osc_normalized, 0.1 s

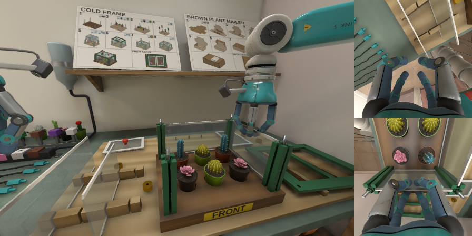R 406 -277 984, -3 0 -100, 68 -73 -2, 9, tips 0 -11 123, 11 0 123, 0 11 123, -11 0 123. L 355 198 1024, -1 0 -100, 22 -98 0, 33, tips 0 24 123, 23 0 123, 0 -23 123, -23 0 122. Base. Camera 168 -21 1109, 93 -22 -29, -23 -97 0

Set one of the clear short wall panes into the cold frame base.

[-0.005, -0.015, 0.071, -0.001, -0.006, 0.000, 0.53, 0.000, -0.025, 0.000, 0.024, 0.000, 0.000, 0.000, 0.024, 0.000, -0.024, 0.000, 0.000, 0.037, -0.141, -0.022, 0.002, 0.002, -0.236, 0.57, 0.000, -0.016, -0.005, -0.022, 0.000, -0.009, 0.000, 0.024, -0.007, 0.026, 0.000, -0.007, 0.000, 0.000, 0.000]
